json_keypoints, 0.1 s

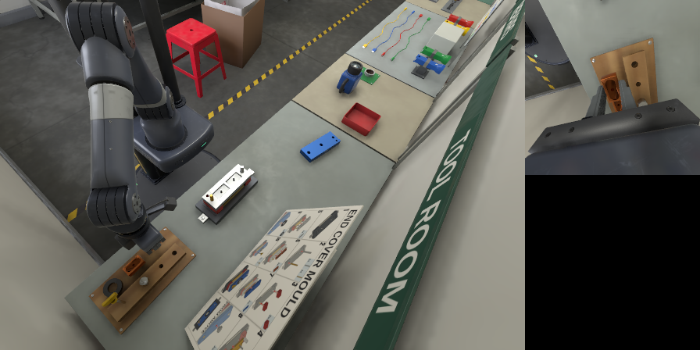R 417 -312 69, 0 0 -100, 100 -1 0, 26. Base. Camera 711 -314 721, -26 46 -85, 78 62 9
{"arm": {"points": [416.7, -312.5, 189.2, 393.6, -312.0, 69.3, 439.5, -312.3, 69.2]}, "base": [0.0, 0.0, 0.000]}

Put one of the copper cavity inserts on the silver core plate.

{"arm": {"points": [421.4, -284.1, 232.7, 411.1, -283.5, 112.8, 431.2, -283.7, 112.7]}, "base": [0.0, -0.2, 0.000]}
